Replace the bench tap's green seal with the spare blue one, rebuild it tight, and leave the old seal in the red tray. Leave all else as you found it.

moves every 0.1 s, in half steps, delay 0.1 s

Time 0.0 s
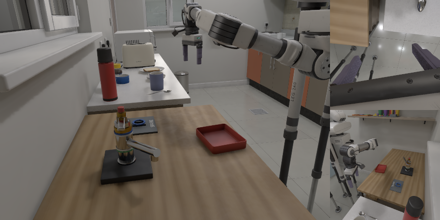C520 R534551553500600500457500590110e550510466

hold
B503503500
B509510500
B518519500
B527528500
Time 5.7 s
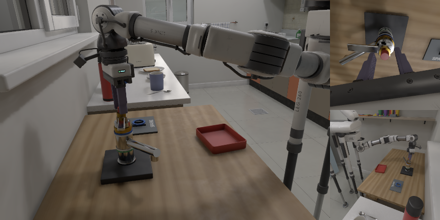C520 R467555410500600500457500590040e551519385

R500500500500500500460
hold
hold
hold
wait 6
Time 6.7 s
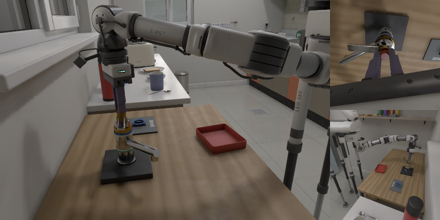C520 R467555410500600500457500590017e551519385

R500498500
R500488500
R500476500
R500460500499504502500
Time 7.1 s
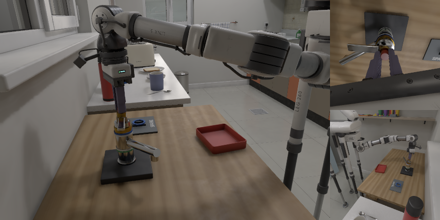C520 R467556410501600500457500590016e551519385

R504460502499508502500
R511478508500512500500
R523500516500514500500
R541532526500518500500
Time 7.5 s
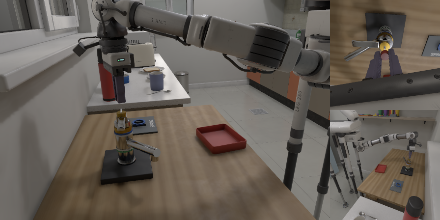C520 R468549411500600500462500592016e551516386

R554558535500522500500
R565576540501524498500
R569580545503526499500
R571582546503526499500
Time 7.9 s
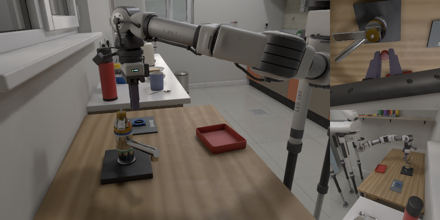C520 R478559417500600499475501597016e557520377

R569582545501526498500
R569582545501526498500
R569582545500526500500
R564586542500524500500
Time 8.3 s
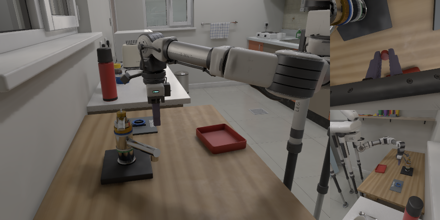C520 R493576426500600500494500600016e562528369

R555588538500520500500
R535578523501512498500
R517562511501506498500
R505542503
